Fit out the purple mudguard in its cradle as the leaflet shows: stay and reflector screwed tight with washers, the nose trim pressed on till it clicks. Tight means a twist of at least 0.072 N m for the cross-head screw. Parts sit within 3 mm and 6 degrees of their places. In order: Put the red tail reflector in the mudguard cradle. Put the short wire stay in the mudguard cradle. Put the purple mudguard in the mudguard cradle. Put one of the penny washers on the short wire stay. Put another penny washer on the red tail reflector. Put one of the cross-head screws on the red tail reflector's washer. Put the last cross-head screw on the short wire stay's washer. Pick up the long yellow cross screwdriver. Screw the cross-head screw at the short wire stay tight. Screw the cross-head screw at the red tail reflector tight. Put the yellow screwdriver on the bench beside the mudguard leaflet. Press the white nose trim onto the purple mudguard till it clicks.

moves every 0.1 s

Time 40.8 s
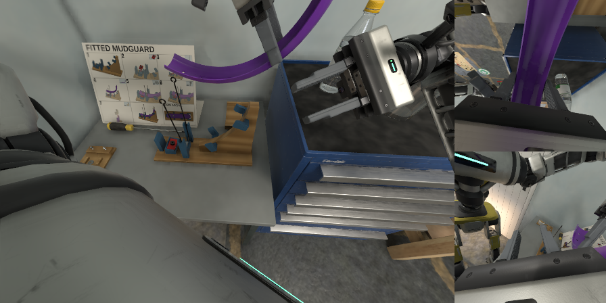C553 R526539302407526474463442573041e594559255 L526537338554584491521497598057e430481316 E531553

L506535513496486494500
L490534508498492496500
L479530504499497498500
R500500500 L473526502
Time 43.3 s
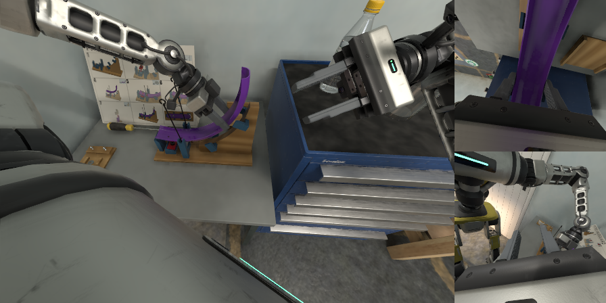C553 R526539302407526474463442573041e594559255 L500586344562578494508502600057e410507320 E531553

L506512499
L504511500
L502510500
L501508500
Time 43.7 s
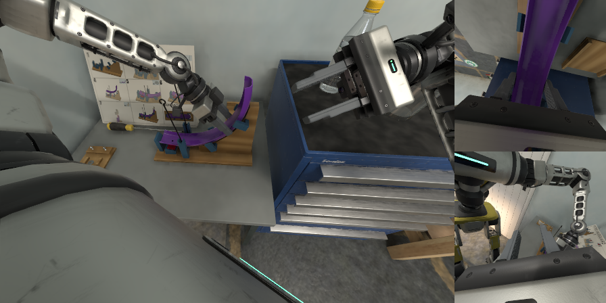C553 R526539302407526474463442573041e594559255 L502592344562578494508502600057e413508323 E531553

L499507500500500502500
L498505501500501503500
L498503500
hold
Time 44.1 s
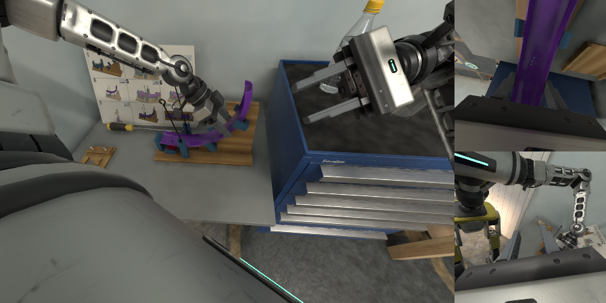C553 R526539302407526474463442573041e594559255 L501594344560580493509502600057e415508324 E531553

hold
L499501500500500500515
hold
hold
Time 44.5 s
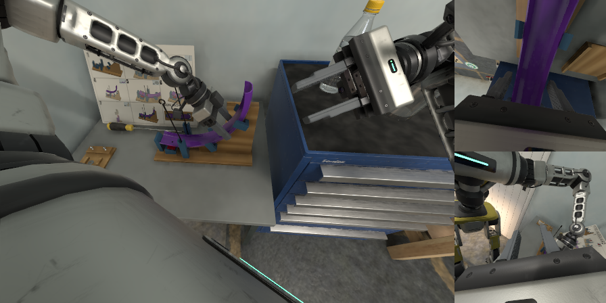C553 R526539302407526474463442573041e594559255 L501594344560580493509502600072e414508323 E531553

hold
hold
hold
L496494500
L492486501
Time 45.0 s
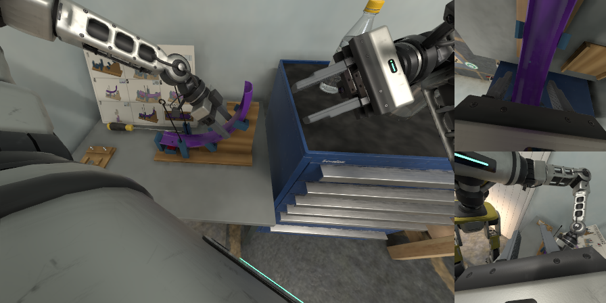C553 R526539302407526474463442573041e594559255 L500592344560580493509502600072e414508323 E531553

L489474501e482495485
L487463501500500501500e479494481
L486456501500500502500e479492479
L482456501500500504460
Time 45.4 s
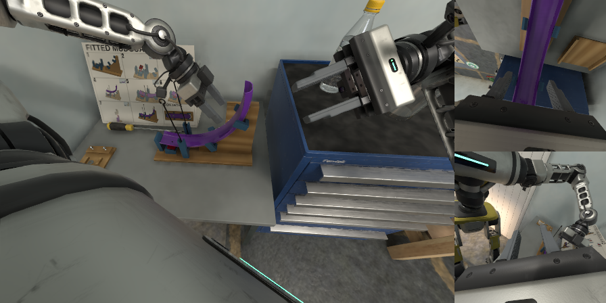C553 R526539302407526474463442573041e594559255 L494576345558581494509501600072e405505315 E531553

L466473503501500508460
L448491504501500512460
L440503504501500515500
L438508503502500516500
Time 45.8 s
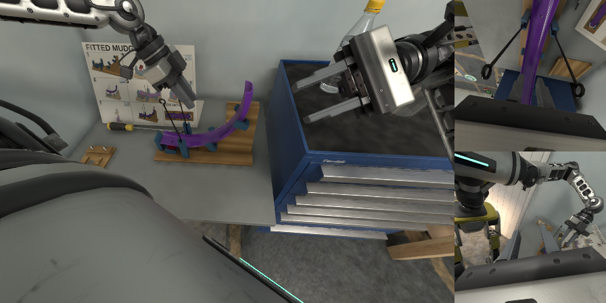C553 R526539302407526474463442573041e594559255 L472572346543590496509501600025e396505304 E531553

L438510501502501517500
L437511499501501517500
L437513498501500518500
L437515496502500519500
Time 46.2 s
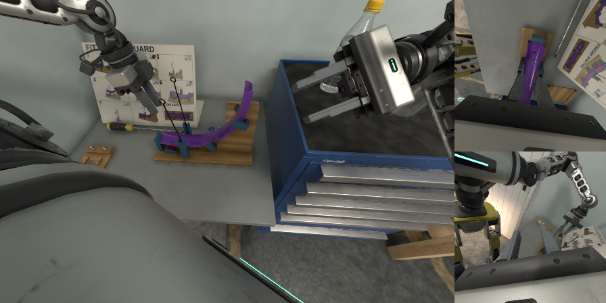C553 R526539302407526474463442573041e594559255 L445577345519598498509501600025e394496295 E531553

L438516494502500519500
L439517492502501519500
L440519491502501519500
L441521489502500520500
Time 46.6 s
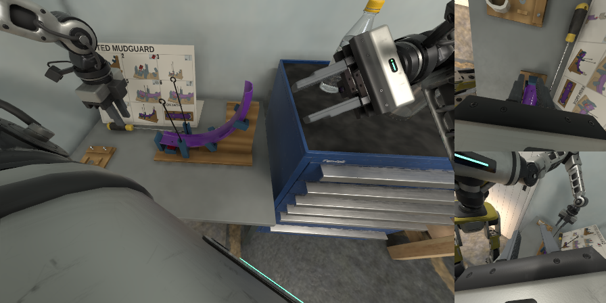C553 R526539302407526474463442573041e594559255 L418585342491600501510500600025e397488290 E531553

L442522487502500520500
L444523486502501520500
L446524484502501520500
L448525483502500520500
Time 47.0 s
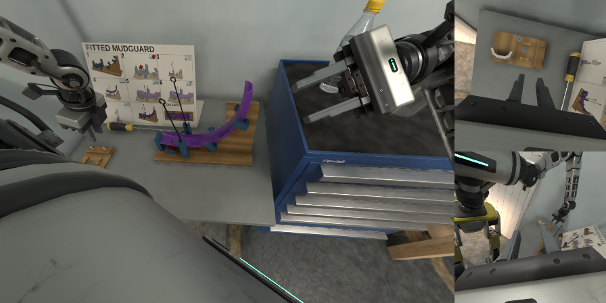C553 R526539302407526474463442573041e594559255 L394596335462592504511500599025e402484294 E531553

L455528485502500517500
L463530488502500513500
L474532492501500508500
L484532496501500504500
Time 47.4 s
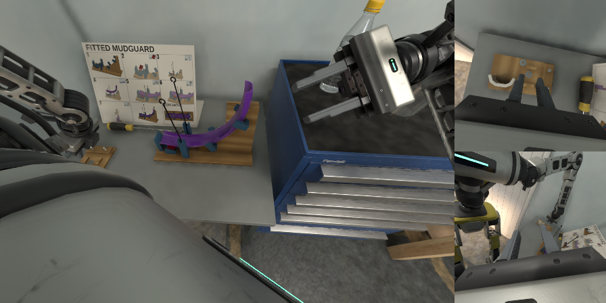C553 R526539302407526474463442573041e594559255 L380609331448585505511500599025e399494301 E531553

L491526499
L494518499
L497509500
hold
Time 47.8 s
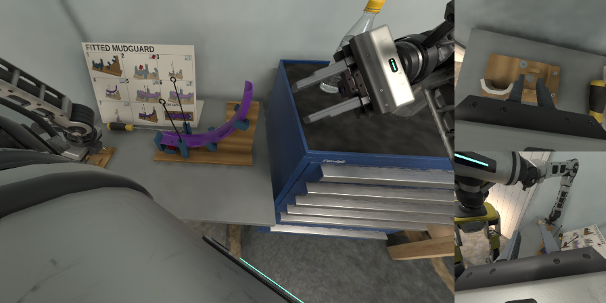C553 R526539302407526474463442573041e594559255 L377616330447585506511500599025e396502303 E531553

hold
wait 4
L497504501
L494508502
L492513502
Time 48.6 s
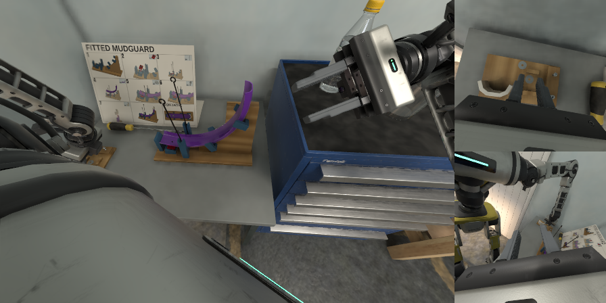C553 R526539302407526474463442573041e594559255 L376618331447585506511500599025e395504303 E531553

L493514501
L496512501
L499509500
L500505500
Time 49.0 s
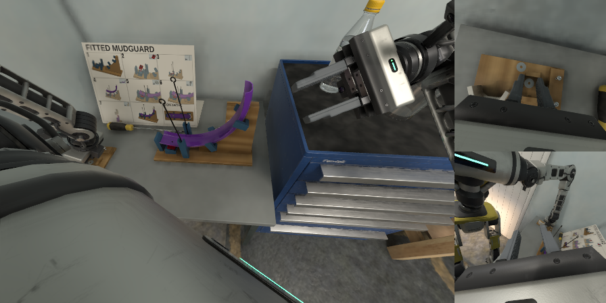C553 R526539302407526474463442573041e594559255 L374623331447585506511500599025e394509304 E531553

hold
hold
L500502500499500499494
hold
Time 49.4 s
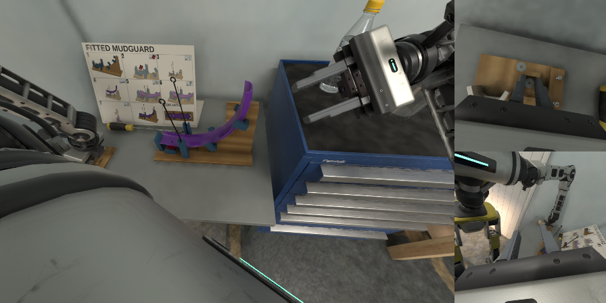C553 R526539302407526474463442573041e594559255 L374623331447585505511501599019e394509304 E531553

L500502500500500500494
hold
L499502500500500500495
hold
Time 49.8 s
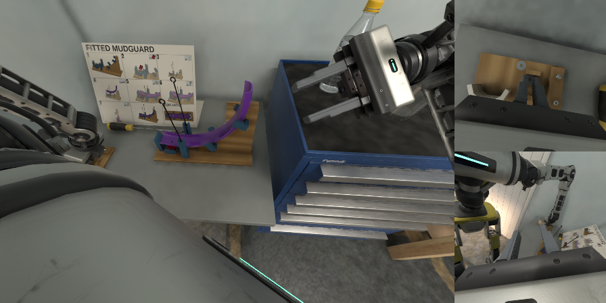C553 R526539302407526474463442573041e594559255 L374623331447585505511500599009e394509304 E531553

L499502500500500500497
L499502500500500500497
L499502500
L499502500500500500497
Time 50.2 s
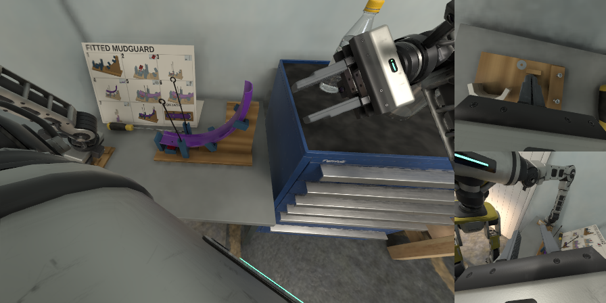C553 R526539302407526474463442573041e594559255 L374623331447585506511500599000e394509304 E531553

hold
hold
hold
hold
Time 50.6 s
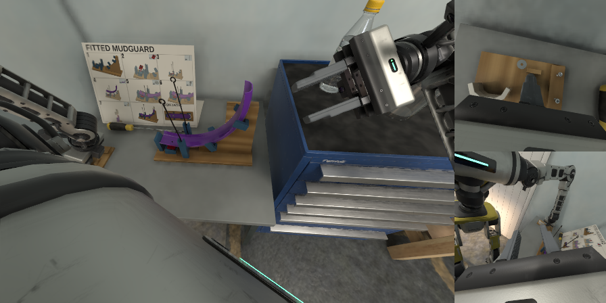C553 R526539302407526474463442573041e594559255 L374623331447585506511500599000e394509304 E531553

hold
L500500500
hold
hold
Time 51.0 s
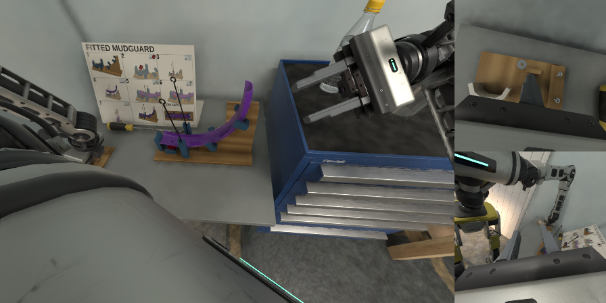C553 R526539302407526474463442573041e594559255 L374623331447585506511500599000e394509304 E531553

hold
L500501500500500500525
hold
hold
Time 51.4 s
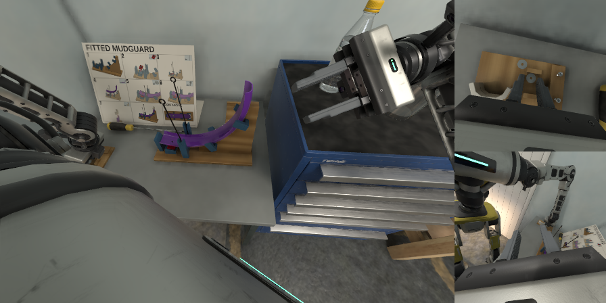C553 R526539302407526474463442573041e594559255 L374623331447585506511500599025e394509304 E531553

hold
hold
hold
hold
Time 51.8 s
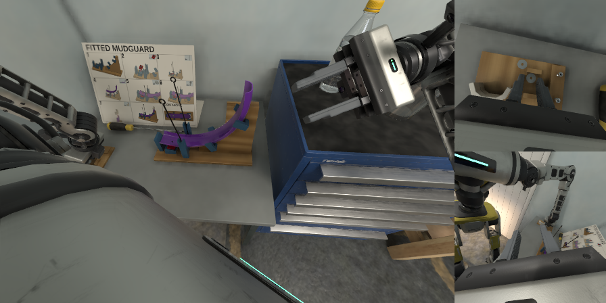C553 R526539302407526474463442573041e594559255 L374623331447585506511500599025e394509304 E531553

hold
hold
hold
L501497500
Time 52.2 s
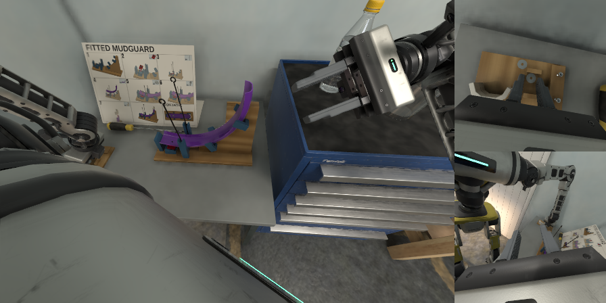C553 R526539302407526474463442573041e594559255 L374623331447585506511500599025e394509304 E531553

L502494499
L503489499
L505486498
L504487498
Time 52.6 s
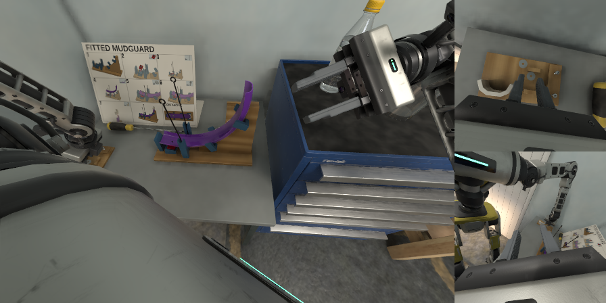C553 R526539302407526474463442573041e594559255 L376618331447585506511500599025e395505303 E531553

L503491498
L501495499
hold
hold
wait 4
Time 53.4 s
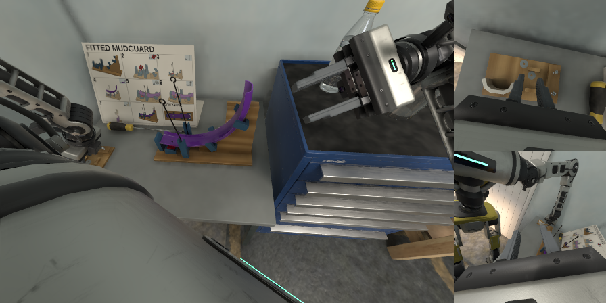C553 R526539302407526474463442573041e594559255 L377616330447585506511500599025e396502303 E531553

L502494500
L504487500498502499500
L505484500493507497500
L505486499487512495500
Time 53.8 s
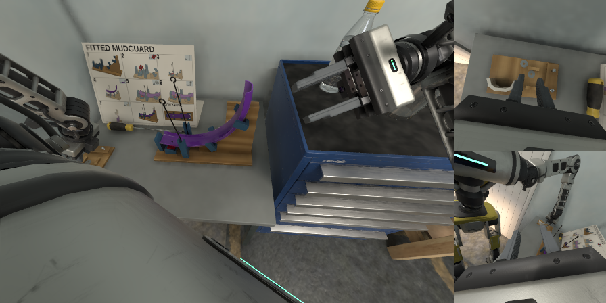C553 R526539302407526474463442573041e594559255 L378611330449586504515505599025e398497302 E531553

L503491499483516493500
L501497499481518492500
L500499500481519492500
L500499500481520491500
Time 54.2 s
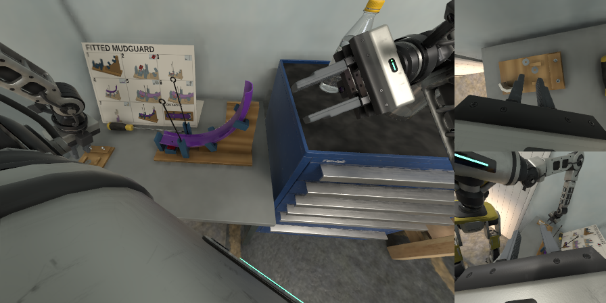C553 R526539302407526474463442573041e594559255 L379609330458590492542527587025e400494303 E531553

L500499500482520490500
L500499501482520489500
L499499501483520489500
L499498501484520488500
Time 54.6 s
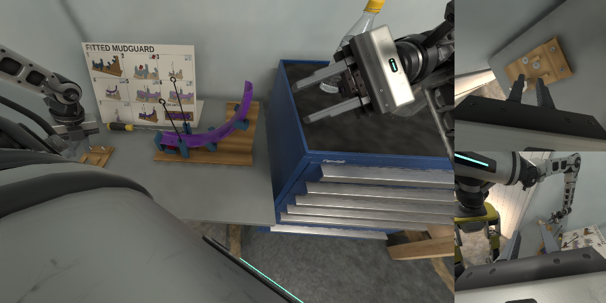C553 R526539302407526474463442573041e594559255 L379608330469592478569538561025e397498302 E531553

L498497501485520487500
L497497503485520486500
L496496504486520485500
L496495504487520484500
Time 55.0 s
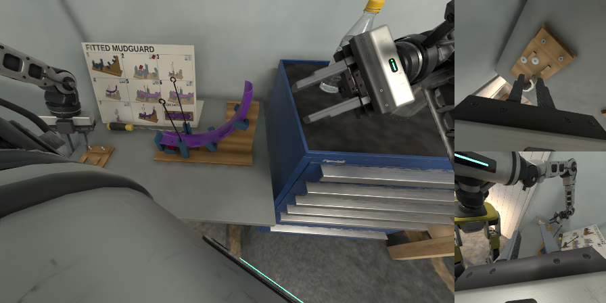C553 R526539302407526474463442573041e594559255 L377607331480592465591531529025e394504301 E531553

L495494505488519484500
L494494507489519483500
L492498507490518483500
L490505506491516485500
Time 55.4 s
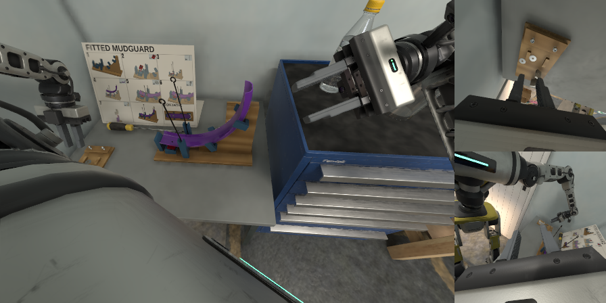C553 R526539302407526474463442573041e594559255 L375605334492588454600508498025e391514302 E531553

L493518500495510491500
L496527494498504497500
L497525493
L498518495
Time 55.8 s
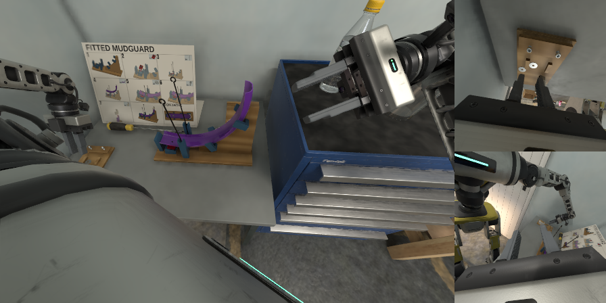C553 R526539302407526474463442573041e594559255 L372614333495586450599499488025e391524304 E531553

L499509498
hold
hold
hold
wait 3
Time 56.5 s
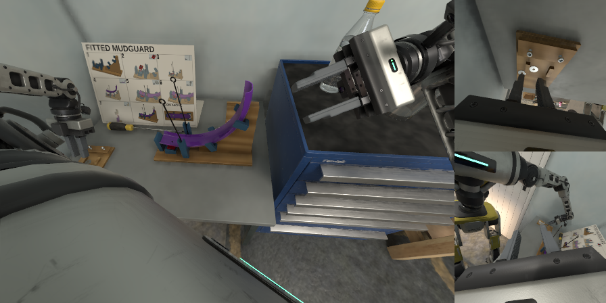C553 R526539302407526474463442573041e594559255 L372616332494586450599500489025e391525304 E531553

L501504497
L501509495500499500500
L501512494
L501514494
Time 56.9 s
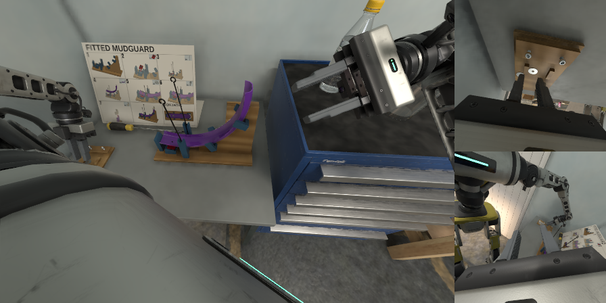C553 R526539302407526474463442573041e594559255 L373619330495586450599500489025e391526304 E531553

L501512496501500500500
L501509499
L501509499
L501509499
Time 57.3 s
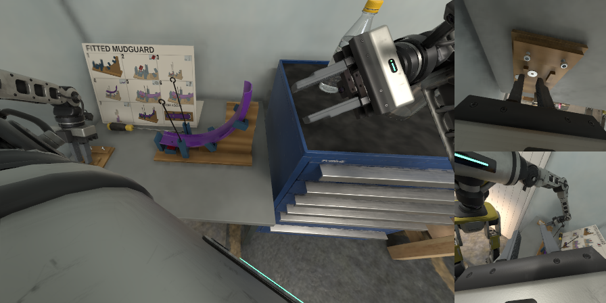C553 R526539302407526474464442573041e593559255 L372621330494587451599501490025e390527304 E531553

hold
L501509499500500498494
hold
L503509499500500498494
hold
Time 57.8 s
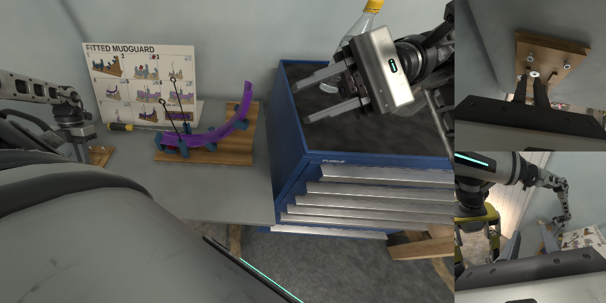C553 R526539302407526474463442573041e594559255 L371621330493587451599502490014e390527304 E531553

L505509498500500498495
hold
L505509498499500497497
hold
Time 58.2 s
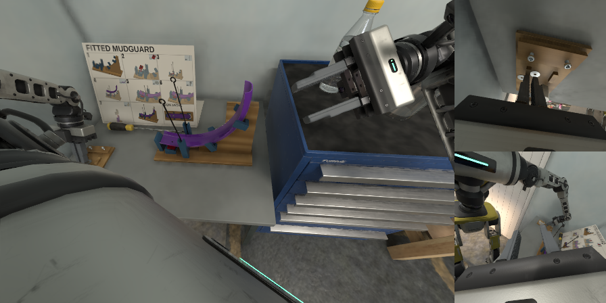C553 R526539302407526474463442573041e594559255 L371621330493587451599502489006e390528304 E531553

L506510498500500498497
hold
hold
hold
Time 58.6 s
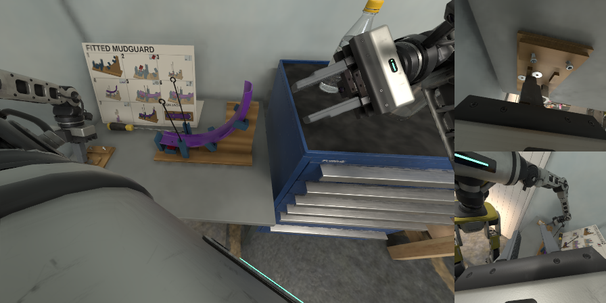C553 R526539302407526474463442573041e594559255 L371621330493587451599502489000e390527304 E531553

hold
hold
hold
L500501501500500500500
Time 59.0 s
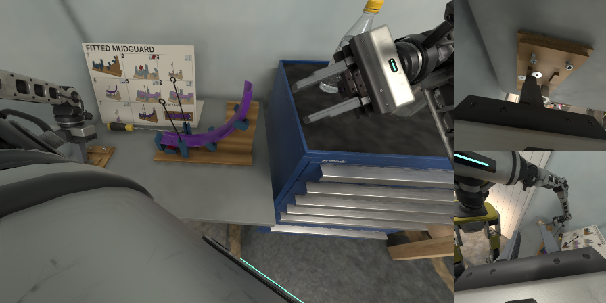C553 R526539302407526474463442573041e594559255 L371621330493587451599502489000e390527304 E531553

hold
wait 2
L500500500500500500500
hold
hold
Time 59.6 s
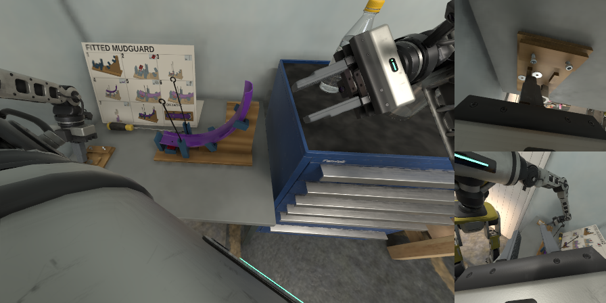C553 R526539302407526474463442573041e594559255 L372621330492587451599503489000e391527304 E531553

hold
hold
L500500500500500500525
hold
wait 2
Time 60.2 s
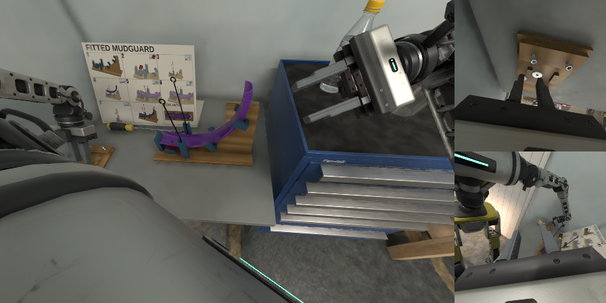C553 R526539302407526474463442573041e594559255 L372621330492587451599503489025e391527304 E531553

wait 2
L502501500500500498500
L504501501500500497500
L503495503
L501489504
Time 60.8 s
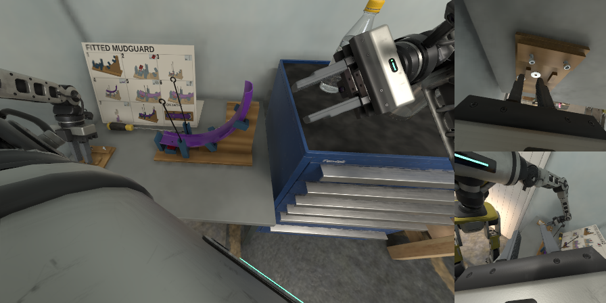C553 R526539302407526474463442573041e594559255 L373620331494587451599500489025e391527304 E531553

L499487504
L499490503
L499495502
hold
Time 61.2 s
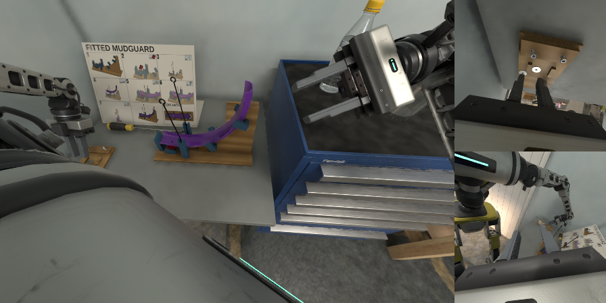C553 R526539302407526474463442573041e594559255 L372616332494587451599500489025e391525304 E531553

hold
hold
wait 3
L500500499500503499500
L499499498501507499500
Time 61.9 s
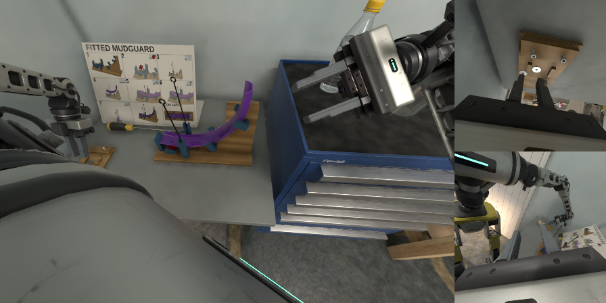C553 R526539302407526474463442573041e594559255 L372616332494587451599500487025e391524304 E531553

L497497497502514499500
L495495496503520498500
L495495496503523497500
L495496496504524497500
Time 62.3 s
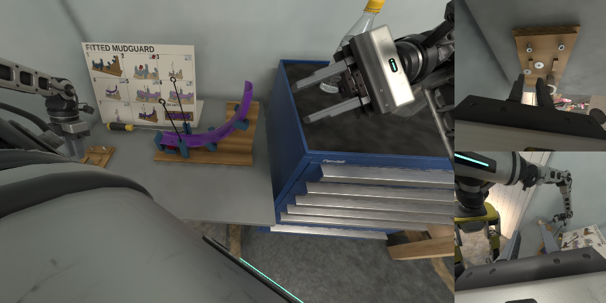C553 R526539302407526474463442573041e594559255 L370614330484589457592498461025e391516303 E531553

L495498495504525497500
L495500495503526497500
L496502496503525497500
L496503497504525498500
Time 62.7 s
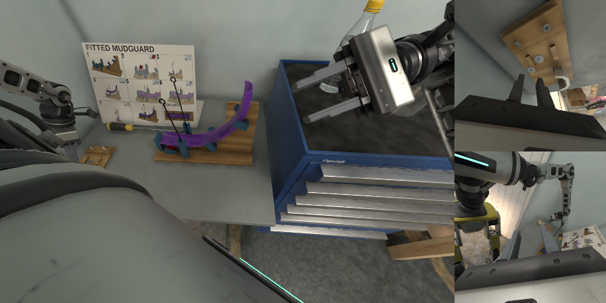C553 R526539302407526474463442573041e594559255 L368614328474592470570497429025e392507301 E531553

L496503497504524498500
L497503497503521497500
L498503498502515498500
L499502498501510499500
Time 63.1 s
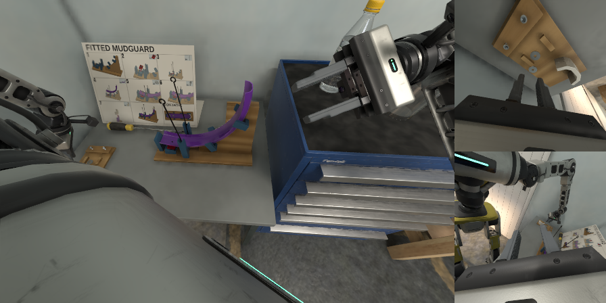C553 R526539302407526474463442573041e594559255 L367616327470594484544499410025e393503299 E531553

hold
L500500500501501500500
hold
hold
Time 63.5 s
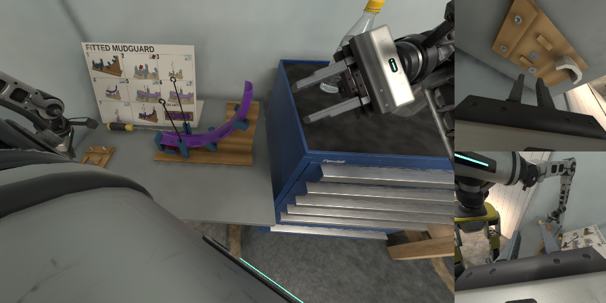C553 R526539302407526474463442573041e594559255 L367616327469594486540500409025e393502299 E531553

hold
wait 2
L498505498
L497510497
L496513497
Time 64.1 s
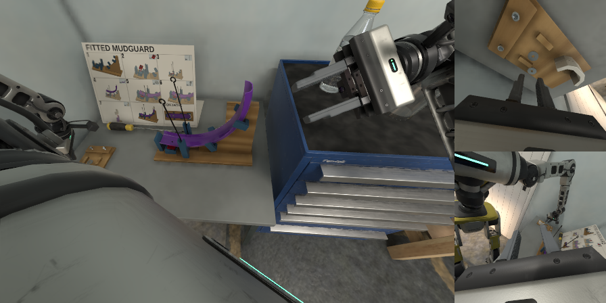C553 R526539302407526474463442573041e594559255 L366619326469594486540500409025e393503299 E531553

L496514497
L498512498
L500510499
L500505500500500501500
